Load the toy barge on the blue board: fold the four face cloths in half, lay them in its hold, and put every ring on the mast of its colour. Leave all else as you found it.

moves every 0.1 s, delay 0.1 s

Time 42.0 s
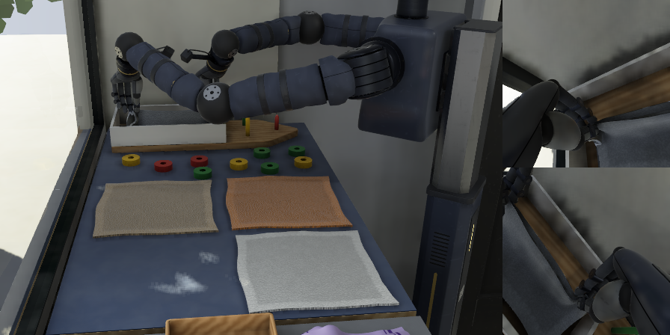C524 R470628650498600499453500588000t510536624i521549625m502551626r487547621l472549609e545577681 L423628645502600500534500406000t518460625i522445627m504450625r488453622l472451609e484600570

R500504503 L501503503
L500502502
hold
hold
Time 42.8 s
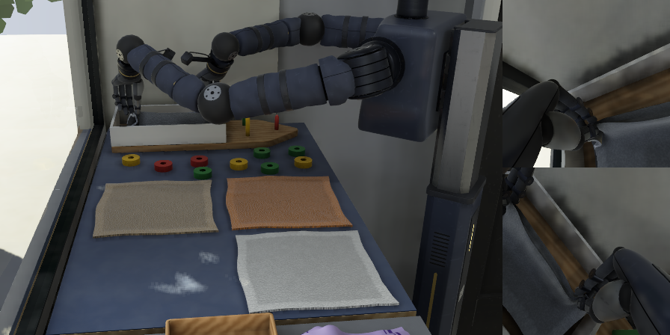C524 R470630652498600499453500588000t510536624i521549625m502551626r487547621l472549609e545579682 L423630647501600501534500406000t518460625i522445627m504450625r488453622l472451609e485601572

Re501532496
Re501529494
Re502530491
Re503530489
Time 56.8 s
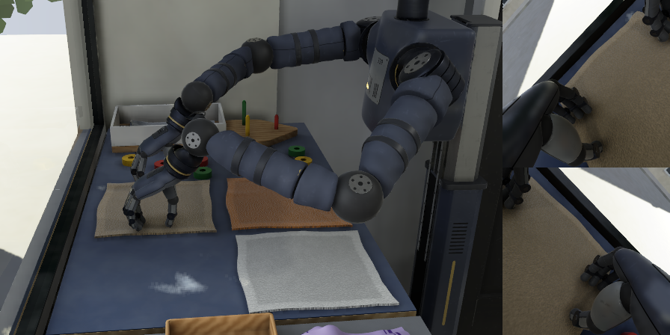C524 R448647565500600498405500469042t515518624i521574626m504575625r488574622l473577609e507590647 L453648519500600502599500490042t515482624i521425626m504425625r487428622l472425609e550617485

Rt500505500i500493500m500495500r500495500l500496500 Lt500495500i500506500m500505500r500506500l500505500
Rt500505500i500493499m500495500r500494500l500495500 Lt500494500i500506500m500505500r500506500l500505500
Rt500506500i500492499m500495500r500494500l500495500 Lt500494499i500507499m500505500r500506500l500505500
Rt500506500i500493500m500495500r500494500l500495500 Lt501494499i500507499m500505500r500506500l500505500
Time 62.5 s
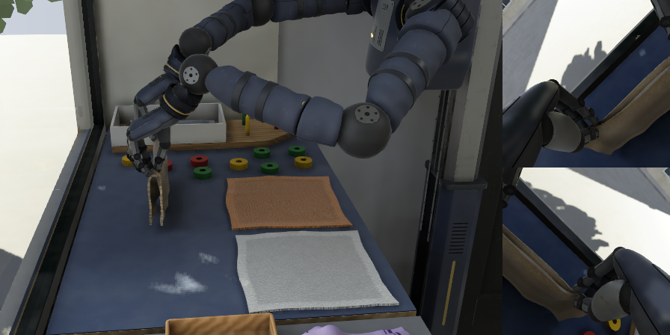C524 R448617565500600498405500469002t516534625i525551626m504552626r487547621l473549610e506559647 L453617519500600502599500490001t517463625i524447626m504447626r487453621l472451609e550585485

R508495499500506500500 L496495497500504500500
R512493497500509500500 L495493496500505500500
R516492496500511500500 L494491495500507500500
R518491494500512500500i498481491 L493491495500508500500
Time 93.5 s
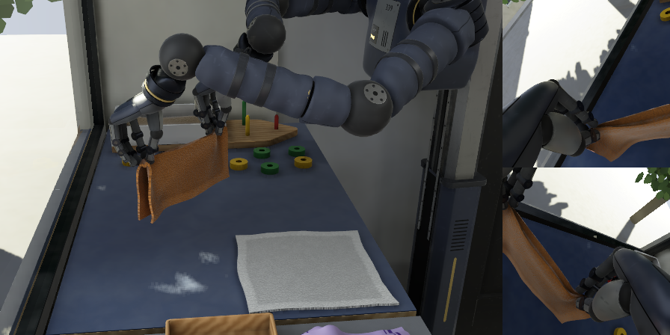C524 R483602532499600499405500531002t512535625i521552626m503553625r488547622l472549609e513549606 L453602497501600501590500456000t517467625i522451625m504452626r487453622l472451609e549575485

R499500502 L499499503 B500500463
R498500503499501500500 B500500453
R498500504 B500500444
L499500502 B500500435
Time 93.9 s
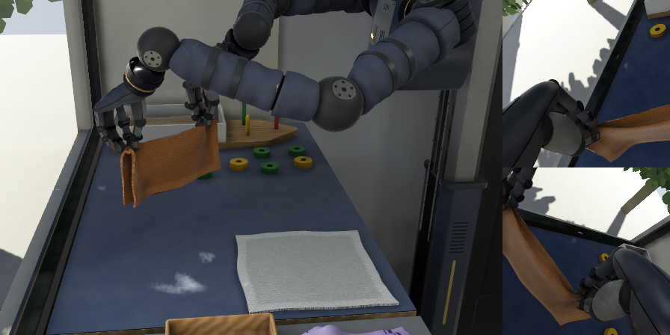C524 R476602547499600498410500543002t511535625i521551626m503553625r488547622l472549609e514549615 L442602516501600501584500446000t518467625i522451625m504452625r487453622l472451609e538575491

B500500428
L500499502500501500500 B500500424
B500500422
B500500421
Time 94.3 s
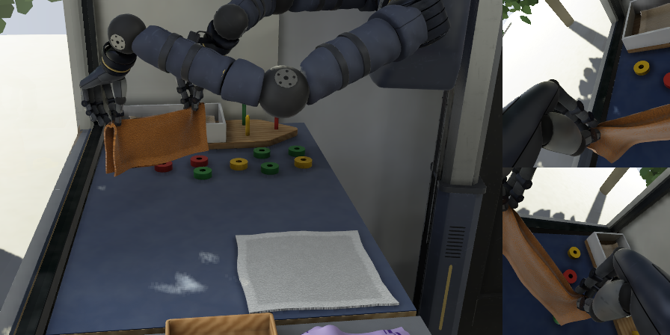C524 R468602573498600498419500559002t511535625i521551626m503553625r488547622l472549609e519549635 L429602548501600501572500431000t518466625i522451625m504452625r487453622l472451609e517575508

R501499501 B500500421
B500500424
B500500428
B500500435
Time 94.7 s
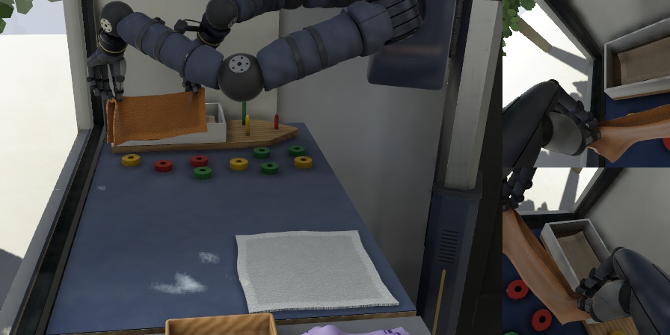C524 R466602610498600499437500577002t510535625i521551626m503553626r488547622l472549609e529549655 L422602596502600501552500414000t519466625i522451625m504452625r487453622l472451609e498575532

L500500499 B500500443
R501500499 L500500498 B500500453
R501500498 B500500464
B500500475
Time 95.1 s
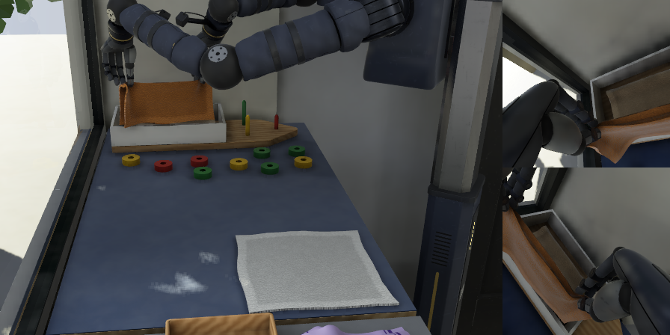C524 R469602631498600499449500586001t509535625i521551626m503554626r488547622l472549609e540549668 L423602624502600500539500408000t520466625i522450625m504453625r487453622l472451609e488575552

R500500498 L500500497 B500500487
R500500498
L500500497501499500500
L500499499
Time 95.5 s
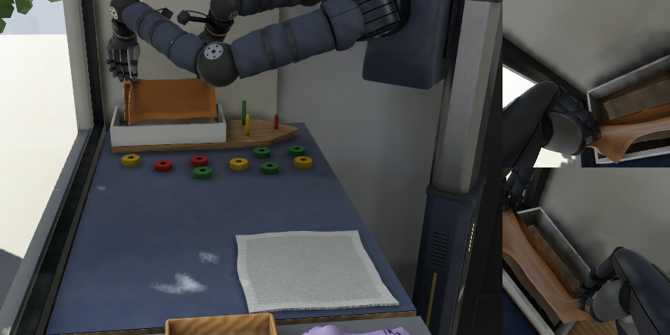C524 R470602637498600499453500588001t509535625i521550626m503554626r488547622l472549609e543549670 L425602632502600500534500406000t520466625i522450625m504453625r487453622l472451609e486575558

hold
hold
hold
R500499500 L500500500
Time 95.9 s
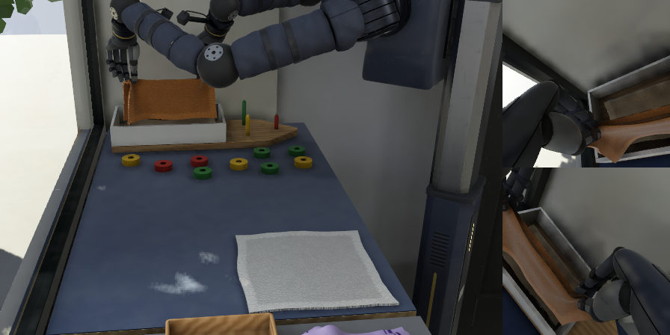C524 R470602637498600499453500588001t509535625i521550626m503554626r488547622l472549609e543549670 L424602632502600501535500406000t520466625i522450625m504453625r487453622l472451609e486575557

hold
hold
hold
hold
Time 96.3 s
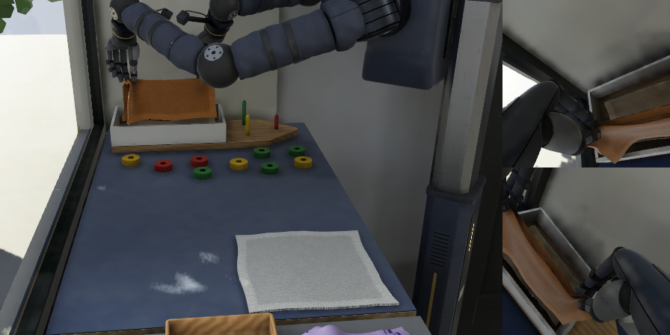C524 R470602637498600499453500588001t509535625i521550626m503554626r488547622l472549609e543549670 L424602632502600501535500406000t520466625i522450625m504453625r487453622l472451609e486575557

hold
hold
hold
hold
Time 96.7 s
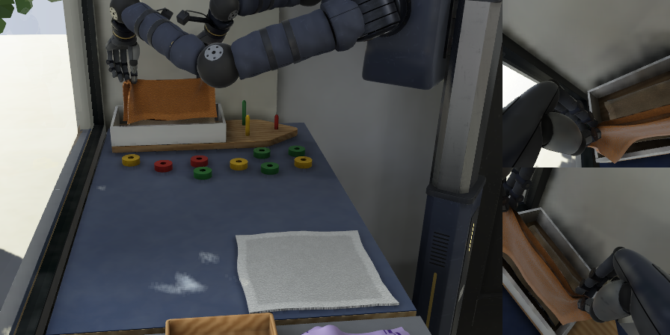C524 R470602637498600499453500588001t509535625i521550626m503554626r488547622l472549609e543549670 L424602632502600501535500406000t520466625i522450625m504453625r487453622l472451609e486575557

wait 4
R501502500 L501502500
R501505500 L501504500
R501507500500499500500 L501507500
R502509499 L501509500
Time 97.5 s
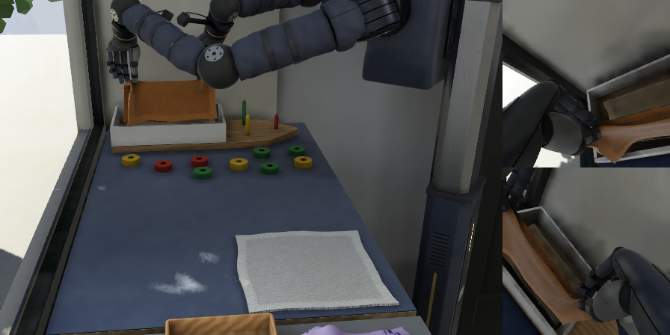C524 R470603637498600499453500588001t509535625i521550626m503554626r488547622l472549609e543550670 L425603632502600501535500406000t520466625i522450625m504453625r487453622l472451609e486576557

R502511499500498500500 L502511500
R502513500 L502512500
R502513501500498500500 L501512500
R501512501 L501512501499500500500
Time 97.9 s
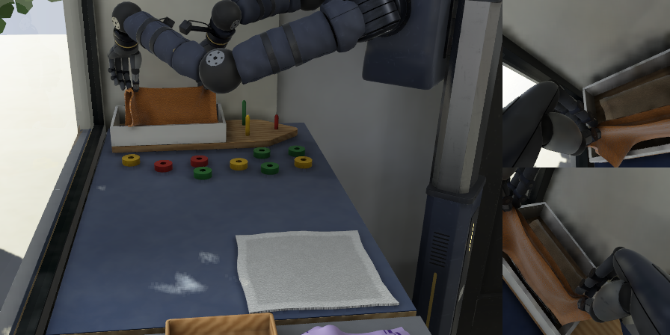C524 R471608637498600499451500587001t509535625i521550626m503554626r488547622l472549609e543552671 L425608632502600501535500406000t520466625i522450625m504453625r487453622l472451609e487578556

R500511506500501499500e503514504 L500511506
R499510511 L499510512
R498509515500502500500 L498509515
R498509516500503500500 L498509515
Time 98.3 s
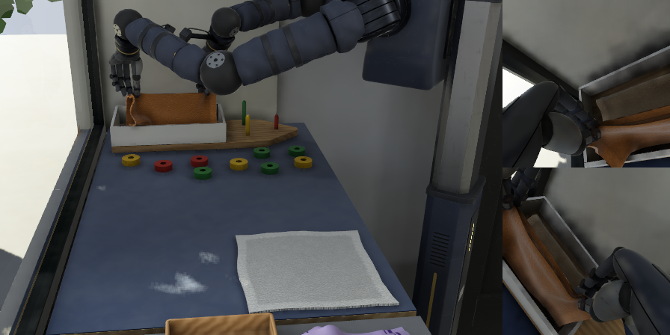C524 R471612640499600499451500587001t509535625i521550626m503554626r488547622l472549609e543557672 L425613635502600500535500406000t520466625i522450625m504453625r487453622l472451609e488580559

R499510514500503500500 L498509514
R499510512500502500500 L498510512
R499510511500502500500 L499510511
R499511512500502500500 L499511511
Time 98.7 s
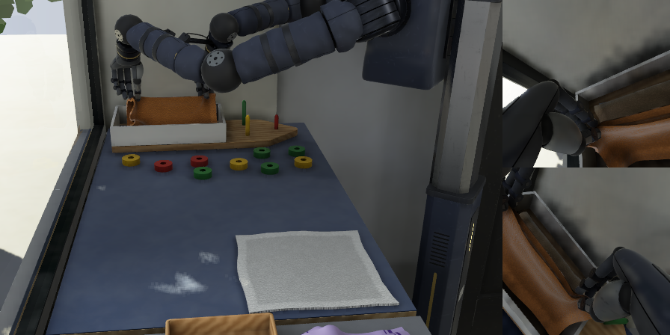C524 R470617646499600499454500589001t509535625i521550626m503554626r488547622l472549609e544559675 L424617640502600500535499406000t520466625i522450625m504453625r487453622l472451609e488580564

R499511512500502500500 L498511512
R499512512500502500500 L498511512
R499512511500502500500e503515502 L499511512
R499512511500502500500 L499512511
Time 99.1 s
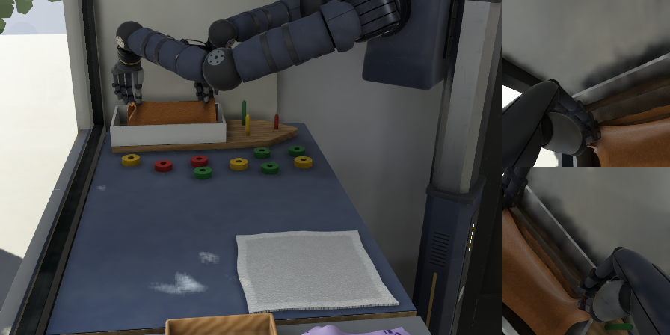C524 R470622651499600499457500590001t509535625i521550626m503554626r488547622l472549609e545562677 L424622645502600500535499406000t520466625i522450625m504453625r487453622l472451609e488580570

R499512510 L499512510
R499512510500501501500 L499512510
R499512510 L499512510
R499512510 L499512510
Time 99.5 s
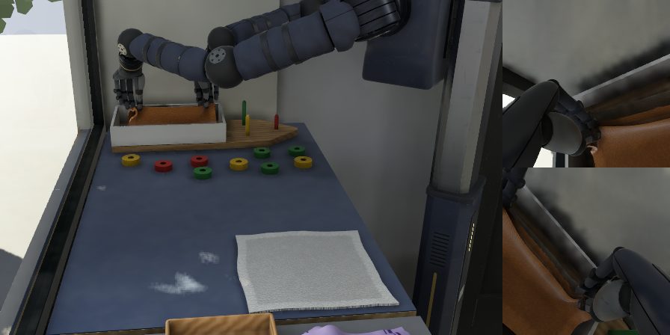C524 R469627655498600499459500591001t509535625i521550626m503554626r488547622l472549609e546567678 L423627650502600500535499406000t520466625i522450625m504453625r487453622l472451609e489581575

R499512509 L499512508
R499511507 L499511507
R499509506 L499509506
R500508505 L500507506
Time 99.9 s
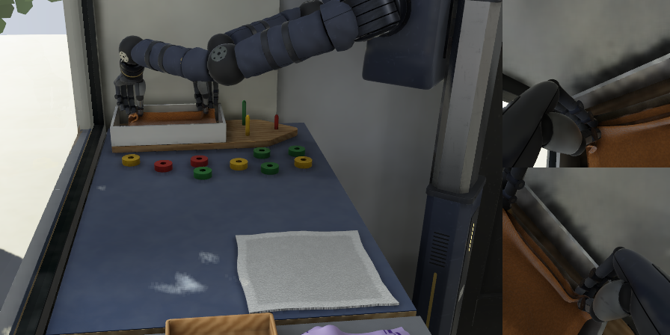C524 R469631658498600499459500591001t509535625i521550626m503554626r488547622l472549609e547569679 L423632653502600500535499406000t520466625i522450625m504453625r487453622l472451609e490580581

R500506504e503508501 L500506504
R500504502e503509500 L499504503
R500502501 L500502501
L500501500
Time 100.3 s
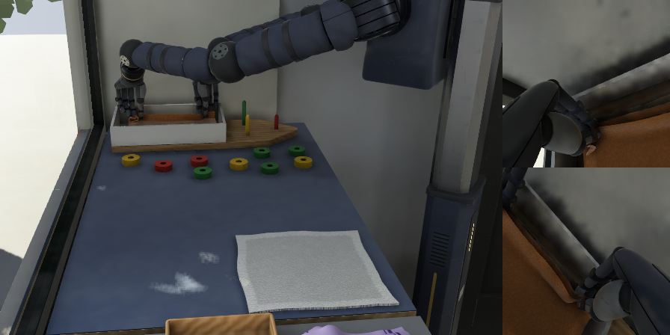C524 R468634660498600499459500591001t509535625i521550626m503554626r488547622l472549609e548572679 L423634655502600500535500406000t520466625i522450625m504453625r487453622l472451609e491580584

hold
L500500500
hold
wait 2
L500499501
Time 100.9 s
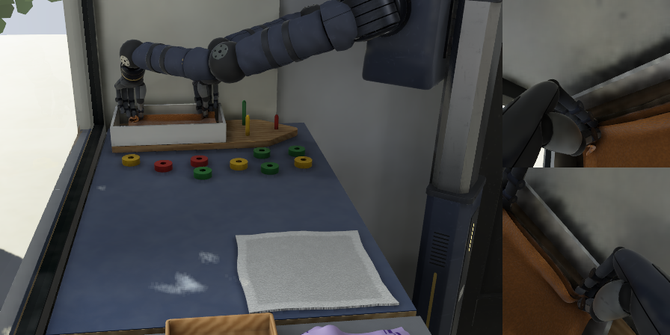C524 R468634660498600499459500591001t509535625i521550626m503554626r488547622l472549609e548573679 L423634655502600500535500406000t520466625i522450625m504453625r487453622l472451609e491580584

hold
hold
hold
R500500503 L500500502
R500501505 L499501504
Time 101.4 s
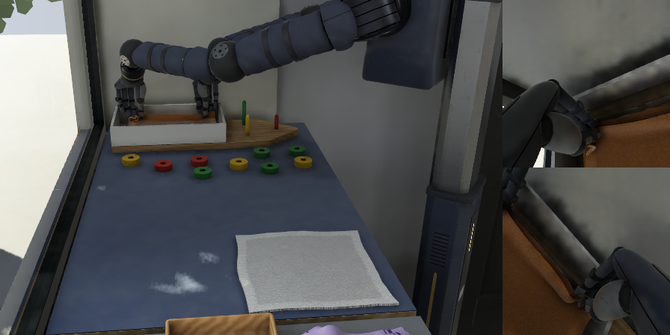C524 R468634660498600499459500591001t509535625i521550626m503554626r488547622l472549609e548573679 L423634655502600500535500406000t520466625i522450625m504453625r487453622l472451609e491580584

R500501507 L499501506
R501501506 L499500507
R501500504
hold
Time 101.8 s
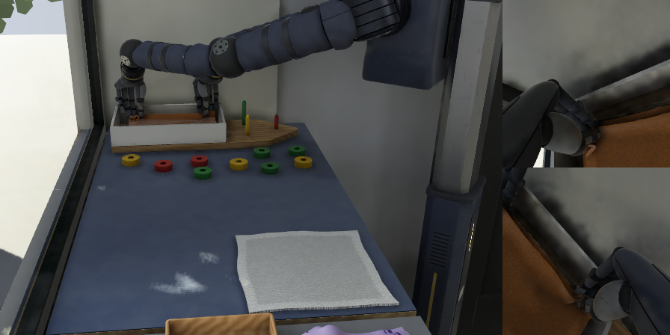C524 R468635662498600499459500591001t509535625i521550626m503554626r488547622l472549609e549573680 L422635658502600500535500406000t520466625i522450625m504453625r487453622l472451609e491578588

R500500500
hold
Lt499469487
R500499501t508525490i499490495m501495497r499504500l499504500 L500499501t498477491i498511495m500502498r500496500l500496500
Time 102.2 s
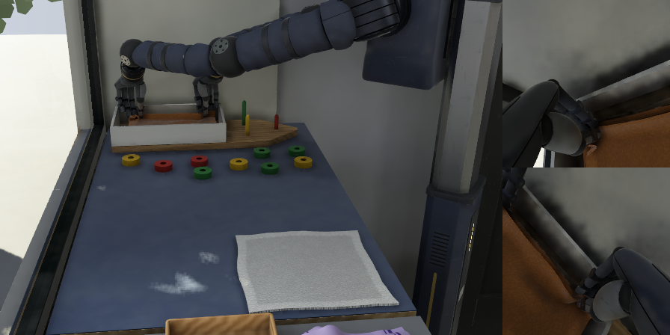C524 R468635662498600499459500591001t509535625i521550626m503554626r488547622l472549609e549573680 L422635657502600500535500406000t520466625i522450625m504453625r487453622l472451609e491578588

R500498500t507508497i500505500m501504499r499512500l499510500 L500498500t496492497i499497499m500491500r499487501l499491501
R500497500t506495500i501512500m501510500r500515500l500516500 L500497500t495504500i499487500m500489500r500485500l500484500
R500497499t506492500i501514500m500509499l501510500 L501497499t495506499i499487499m500485500l500487500
R500497500t504491501i500510499m500507500r501507500l500507500 L501496500t496508500i499489499m500488500r501494499l501493499
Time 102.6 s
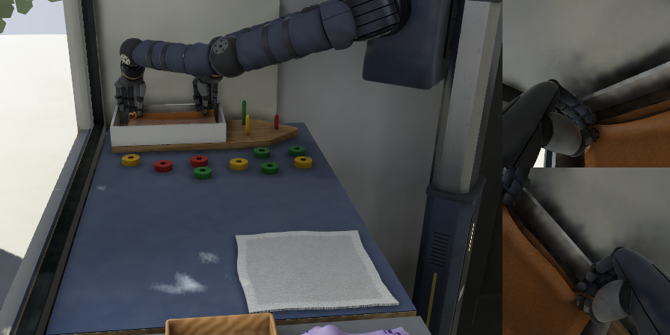C524 R468634663498600499459500591010t514535624i521559626m504561625r487560622l472562609e549572680 L422634658502600500535500406009t516466624i521441625m504443625r487439622l472438610e491578588

R500497499t501496500i500504499m500502500l500504500 Lt499504500i500496500m500494500l501497500
R500498500i500499500 L500498500t500501500m500499500
Rt499501500l501501500 Lt501498500i500499500m500499500r500502500l500502500
Rt499502500i500501500r500497500l501497500 Lt501493499i500501500m500501500
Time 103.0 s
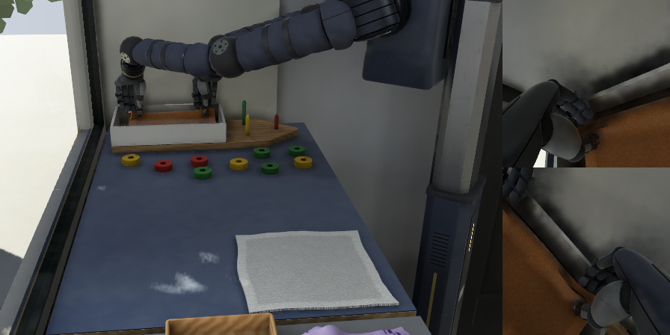C524 R468633662498600499459500591021t516529624i521565625m504565625r488565622l472567609e549572680 L422633657502600500535500406022t515471624i521434625m504435625r488436621l473433610e491578587

Rt500507499i500499500m500499500r500496500l500496500 Lt501490498i500502499
Rm500498500r500496500l500496500 Lt501491498i500504499m500502500r500501500
Lt500495499r500501500l500501500
Rt500501500r500498500l500498500 Lt500499500i500501500
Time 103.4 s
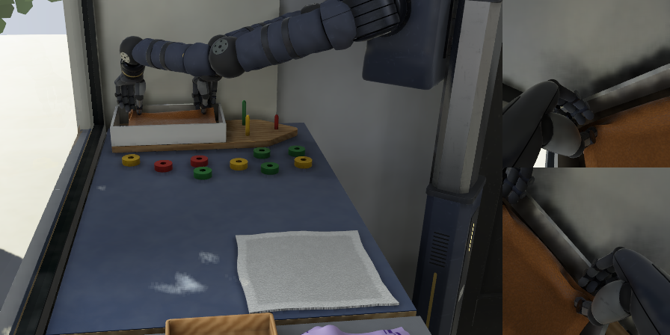C524 R468633662498600499459500591015t515534624i521565625m504564625r488561622l472563609e549572680 L422633657502600500535500406011t516462622i521436624m504435625r488438621l472436609e491578587

R500498500 L501498500t500503501i500499501r500502500l500502500
R500494500t500499501r500498500 L501495500i500498501
R501489499l500499500 L500490499t499504501
R501484499t500499500m500499500 L500485498
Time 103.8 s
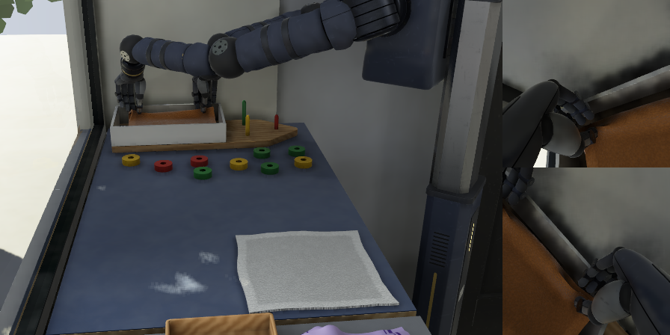C524 R468632662498600499459500591014t515535624i521564625m504563625r488559622l472561609e549572681 L423632657502600500535500406012t516463623i521436625m504436625r488440621l472438609e491578586

R501482498t500495500m500501500r500506500l500506500 L501481498t499507501r500495500l500495500
R501482497m500502500 L501481497
R501482495 L501482495500501500500
R501482493 L501483493
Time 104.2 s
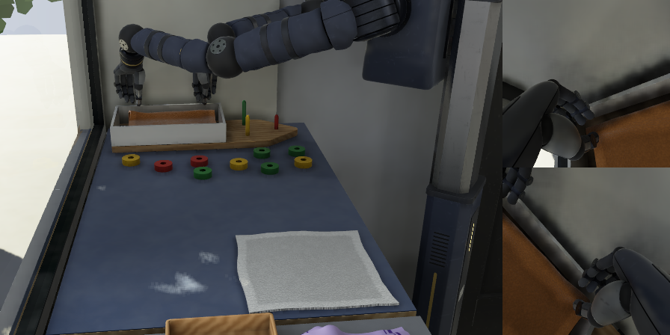C524 R468624661498600499459500591019t515530624i521564625m504564625r488564622l472566609e548569682 L423624656502600500535500406019t515470624i521436625m504436625r488436621l472434609e489577583

R501483490 L501483491500501500500
R502484488 L502484488
R502485486 L502484486500501500500
R503486484e496489493 L502486484
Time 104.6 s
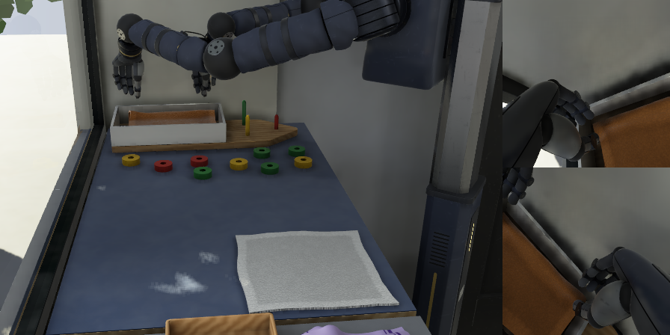C524 R469617657498600499459500591020t515529624i521564625m504565625r488565622l472567609e547565681 L423617652501600500534500406020t514471624i521436625m504436625r488435621l472433609e488577578

R503487482e496490491 L503487483500501500500e497498480
R503487482 L503488482
R503490484 L502490483500501499500
R502493487 L502493487
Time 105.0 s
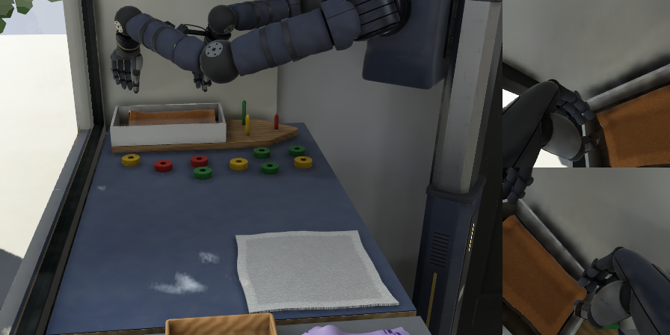C524 R470611650498600499459500591020t515529624i521564625m504565625r488565622l472567609e545562677 L424611645501600500533500405020t514471624i521436625m504436625r488435621l472433609e487576570

R502496493 L501496492500501500500
R501499497
hold
hold
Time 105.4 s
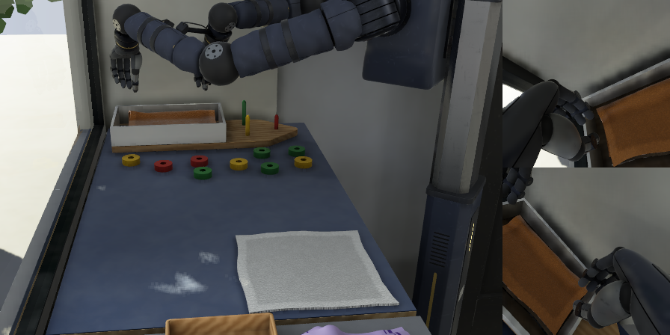C524 R470610647498600499459500591020t515529624i521564625m504565625r488565622l472567609e545561675 L424610642501600500532500405020t514471624i521436625m504436625r488435621l472433609e486576567

hold
B500500502
B500500508
B500500517
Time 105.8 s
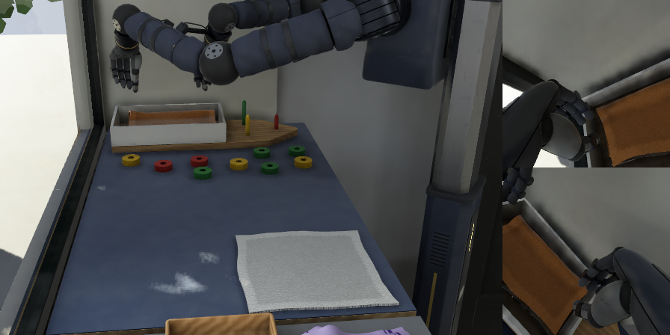C524 R470610647498600499459500591020t515529624i521564625m504565625r488565622l472567609e545561675 L424610642502600500532500405020t514471624i521436625m504436625r488435621l472433609e486576567

B500500527
R500499498 L500499498 B500500535
L500499497 B500500543
R500499498 B500500551
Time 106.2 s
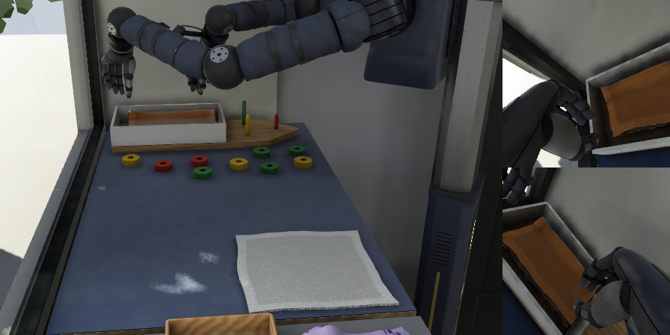C524 R467610634498600499451500587020t515529624i521564625m504565625r488565622l472567609e540561670 L421610625502600500540499408020t514471624i521436625m504436625r488435621l472433609e489576558

R500500499 L500500499 B500500558
R500500499500499500500 L500500499 B500500564
B500500569
B500500574
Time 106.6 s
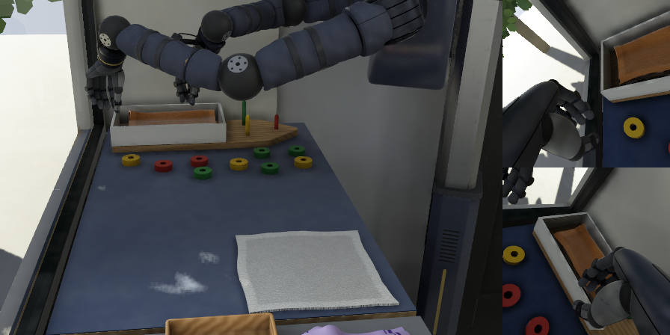C524 R463610609499600499436500577020t515529624i521564625m504565625r488565622l472567609e529561657 L420610592501600500555500417020t514471624i521436625m504436625r488435621l472433609e498576539

L501500499 B500500578
L501500499500499500500 B500500582
R501499499 B500500584
L501499500 B500500584
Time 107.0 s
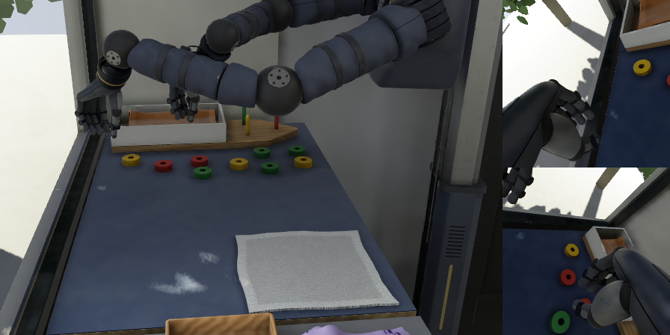C524 R465610574499600498420500560020t515529624i521564625m504565625r488565622l472567609e518561638 L427610548501600501574500432020t514471624i521436625m504436625r488435621l472433609e515576515

B500500584
B500500583
B500500581
B500500578
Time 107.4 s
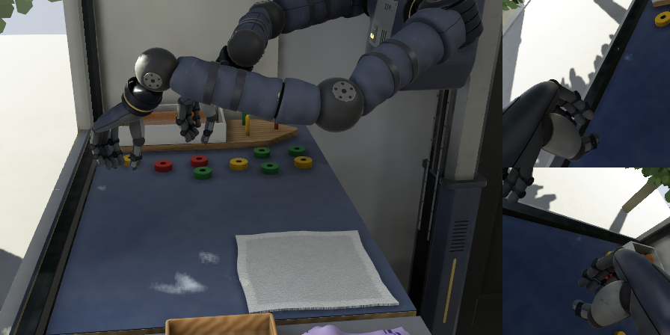C524 R476610540499600498408500538020t515529624i521564625m504565625r488565622l472567609e512561614 L446610505501600501588500453020t514471624i521436625m504436625r488435621l472433609e539576494

B500500574
R500500501 B500500569
B500500563
B500500556
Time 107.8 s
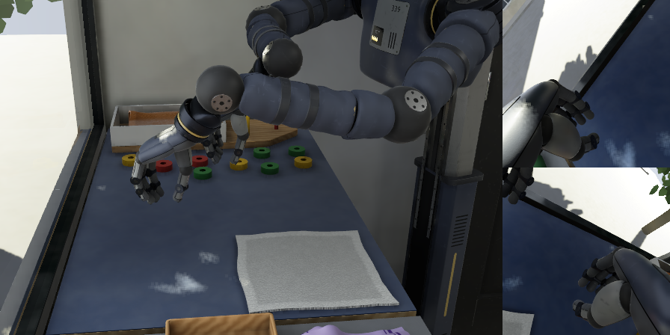C524 R490610515500600498402500520020t515529624i521564625m504565625r488565622l472567609e511561593 L467610475501600502595500470020t514471624i521436625m504436625r488435621l472433609e564577482

L499500502 B500500549
R499500502 B500500542
B500500534
L499499501 B500500525
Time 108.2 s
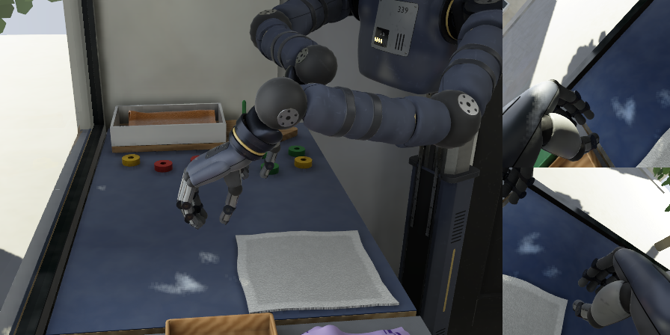C524 R506610498500600498400500504020t515529624i521564625m504565625r488565622l472567609e514561578 L489610454500600502599500486020t514471624i521436625m504436625r488435621l472433609e583577476

L499499502500501500500 B500500515
R499500502500501500500 L498499502 B500500507
hold
hold
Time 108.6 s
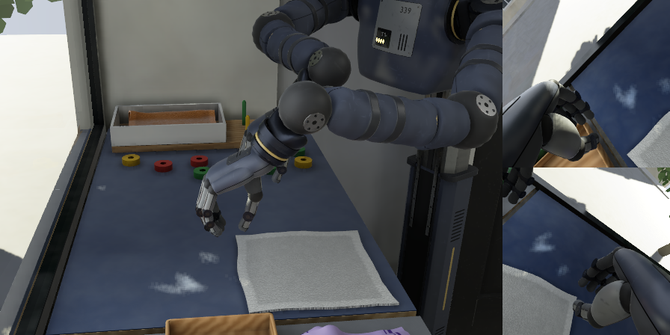C524 R510610494500600498400500500020t515529624i521564625m504565625r488565622l472567609e515561573 L495610450500600502599500489020t514471624i521436625m504436625r488435621l472433609e589576475

hold
hold
R503503502500499500500t500496500i500504500m500503500r500504500l500503500 L505502501t501504500i500496500m500496500r500496500l500496500
R505506504500498500500t500488500i500512500m500512500r500512500l500511500 L510506502t501512500i500488500m500488500r500490500l500488500
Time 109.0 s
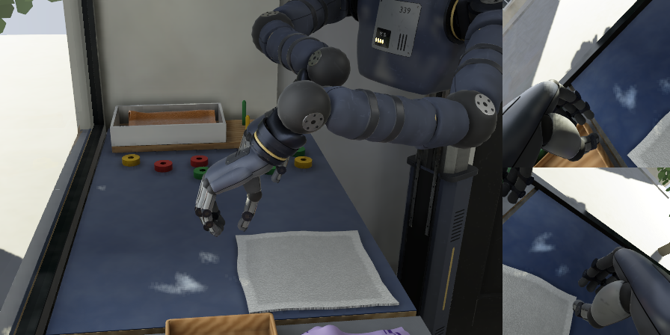C524 R510610494500600498400500500020t515529624i521564625m504565625r488565622l472567609e515561573 L495610450500600502599500489020t515471624i521436625m504436625r488435621l472433609e589576475

R507510506500496500500t500485500i500515500m500514500l500514500 L516511504t500514500i500485500m500486500r500489500l501488500
R510513507500494500500m500511500r500510500 L521513505m500489500r500489500l501491500
R512515508500494500500 L525515505l500495500
R513515509500494500500l500502500 L526516506t500502500i500499500
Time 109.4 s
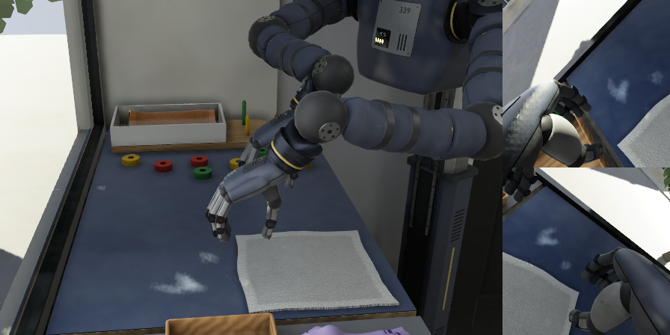C524 R513615497500600498400500494049t515515624i521579625m504579625r488578622l472581610e513564575 L502615451500600501599500489049t515485624i521421625m504421625r488421621l473420609e596581474

R513516509500493500500 L527517506
R512516509500493500500 L527517507
R512517508500494499500 L526516507
R512516508500494500500 L526516507
